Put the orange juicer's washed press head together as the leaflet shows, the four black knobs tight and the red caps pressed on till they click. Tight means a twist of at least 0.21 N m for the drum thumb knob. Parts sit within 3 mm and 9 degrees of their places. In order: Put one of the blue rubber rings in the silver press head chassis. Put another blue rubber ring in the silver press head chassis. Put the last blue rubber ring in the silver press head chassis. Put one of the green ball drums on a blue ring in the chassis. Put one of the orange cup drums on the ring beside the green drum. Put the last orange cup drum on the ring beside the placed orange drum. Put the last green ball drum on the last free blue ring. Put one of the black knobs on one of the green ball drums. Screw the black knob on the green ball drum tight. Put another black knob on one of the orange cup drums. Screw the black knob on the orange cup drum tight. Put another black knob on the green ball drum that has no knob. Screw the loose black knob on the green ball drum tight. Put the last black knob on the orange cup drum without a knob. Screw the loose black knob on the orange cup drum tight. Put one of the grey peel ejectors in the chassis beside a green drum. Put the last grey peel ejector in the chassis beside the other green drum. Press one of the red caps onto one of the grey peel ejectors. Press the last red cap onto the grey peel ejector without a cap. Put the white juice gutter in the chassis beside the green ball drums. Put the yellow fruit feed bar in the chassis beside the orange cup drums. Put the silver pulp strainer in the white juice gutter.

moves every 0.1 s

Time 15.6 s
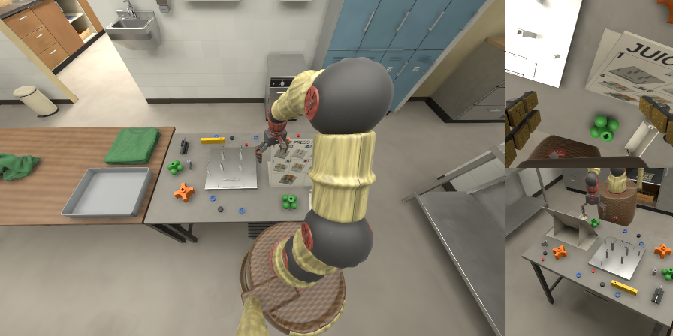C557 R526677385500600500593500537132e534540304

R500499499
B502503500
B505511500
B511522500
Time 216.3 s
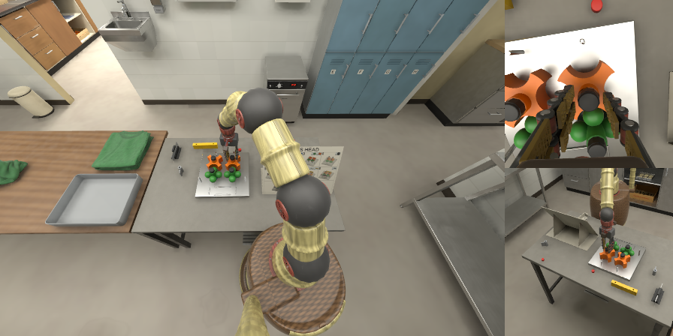C557 R470705406500600500600500501041e505568333

R502498499500440500500
R502498499500440501500
R501498499500440501500
R501499500500440500500
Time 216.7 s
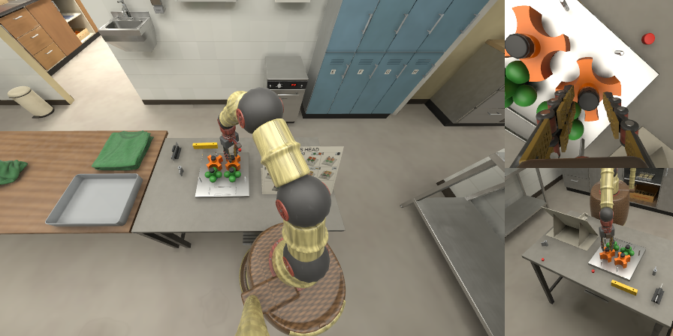C557 R470705406500600500566500575041e505568333

R501499500501440500500
R501498499501441500500
R501498499500441500500
R501498499500440500500
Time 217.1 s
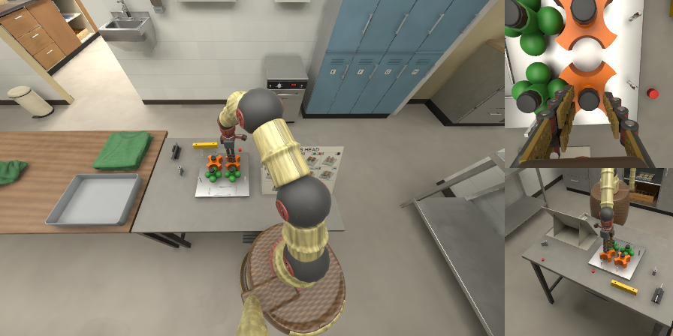C557 R470705406500600500488500599041e505568333

R501499500500440500500
R502498499500440500500
R501498499500440500479
R501498499500441501500
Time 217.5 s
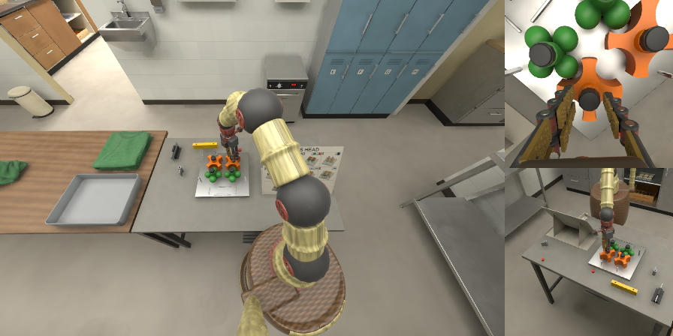C557 R470705406501600500425501566041e505568333

R501498499500445501500
R502498499500464500500
R502498500500485500500
R501499500500497500500
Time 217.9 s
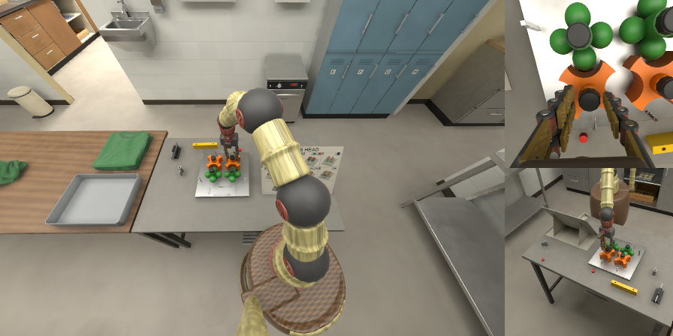C557 R470705406500600500400500508041e505568333

hold
hold
hold
hold
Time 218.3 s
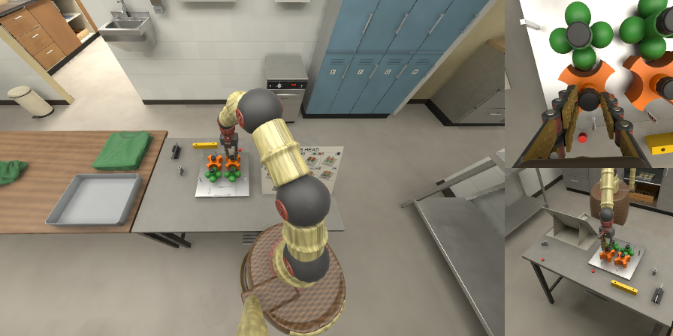C557 R470705406500600500400500508030e505568333

hold
R502498499500523500500
R502498499500547500500
R502498499500559500500
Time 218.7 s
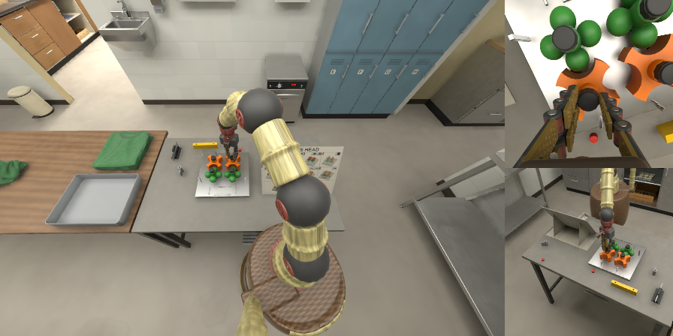C557 R470705406500600500407500537029e505568333

R502498499500560500500
R502498499500560500500
R502498498500560500500
R502498498500560500500
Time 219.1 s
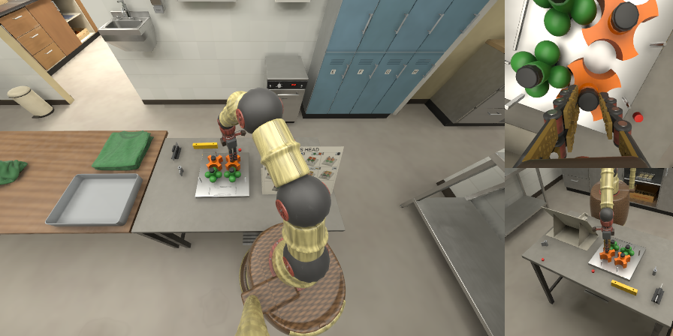C557 R470705406500600500466500594029e505568333

R502498499500560500500
R501498499500560500500
R501497499500560500500
R501497499500560500500
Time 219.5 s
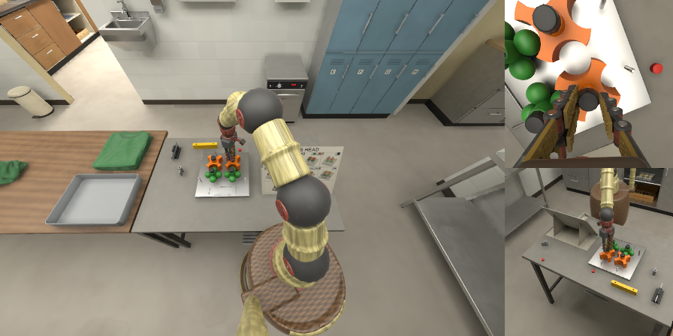C557 R470705406500600500547500588029e505568333

R501497499500559500500
R501497499500559500500
R501497499500560500500
R501497499500560500500
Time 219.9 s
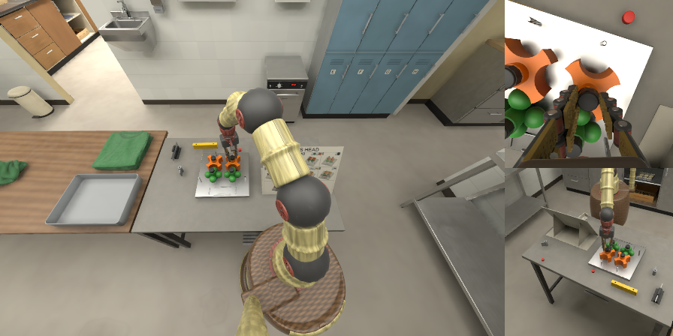C557 R470705406500600500597500525029e505568333

R501497500500560500500
R501497500500560500500
R501497500500560500500
R501497500500560500500
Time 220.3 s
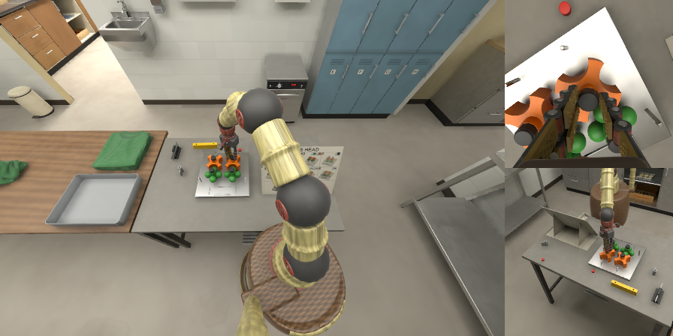C557 R470705406500600500583500444029e505568333

R501497500500560500500
R501497500500560500500
R502497500500560500500
R502497500500560500500
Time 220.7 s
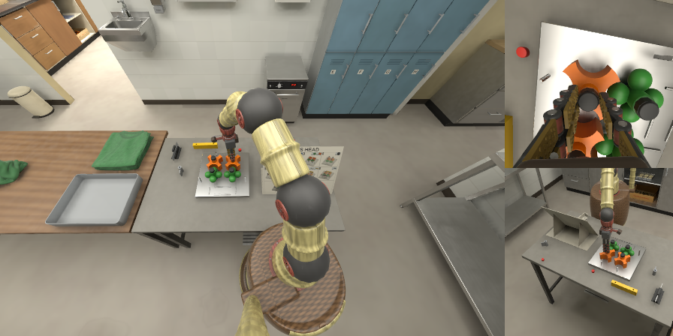C557 R470706406500600500514500401029e505568333

R502497500500556500514
R502497500500536500512
R502497500500515500500
hold
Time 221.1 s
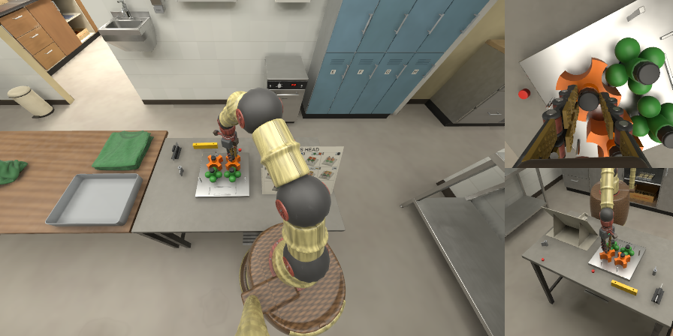C557 R470705406500600500462500408034e505568333

hold
hold
R501499499500496500500
R501498499500477500500
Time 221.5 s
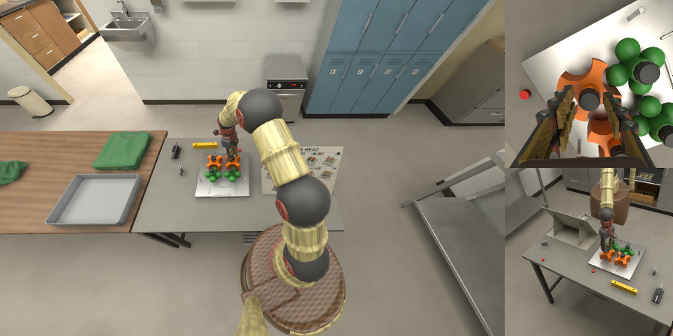C557 R470705406500600500463500407041e505568333

R502498499500455500500
R501498499500443500500
R501499499500440500500
R501499499500440501500
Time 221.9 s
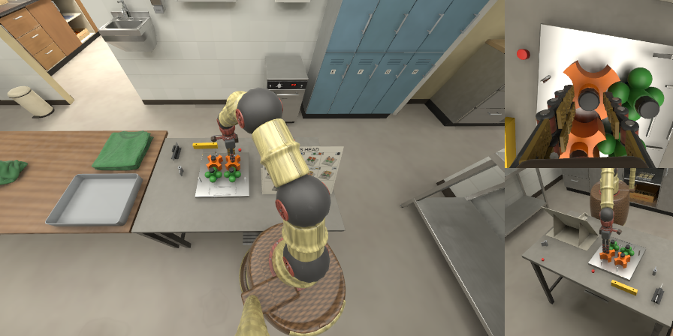C557 R470705406501600500532500405042e505568333

R502498499500440501500
R502498499500440500500
R502498499500440500500
R501499499500441500500
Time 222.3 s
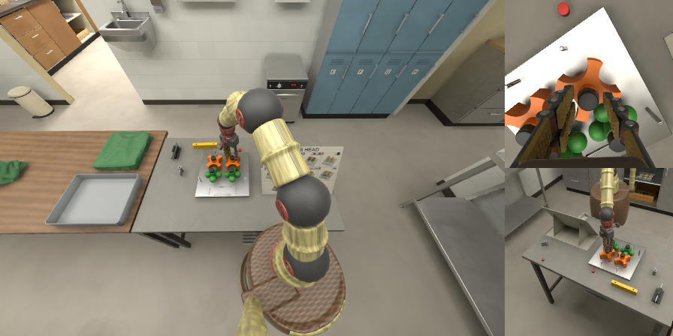C557 R470705406500600500592500461042e505568333

R501498500500441500500
R501498500500440500500
R501498500500440501500
R501499499500440501500
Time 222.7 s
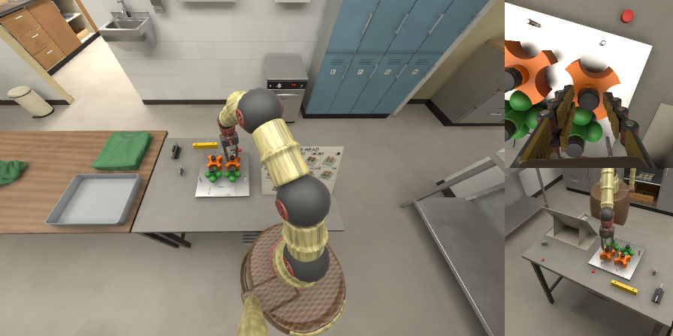C557 R470705406500600500591500542042e505568333

R502498499500440500500
R502498499501440500500
R501498500501441500500
R501499499500441500500
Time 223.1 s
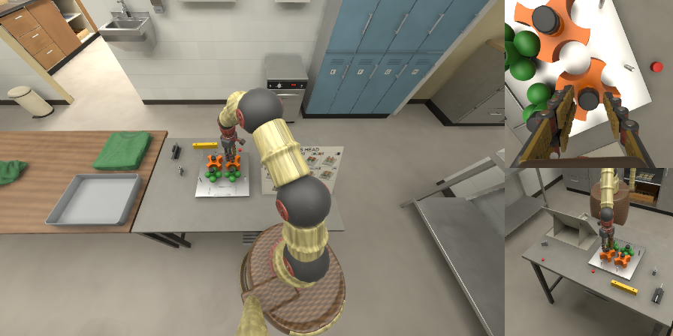C557 R470705406500600500530500596042e505568333

R501498499500440500500
R501498499500440500500
R501498500500440501500
R501498500500440500500
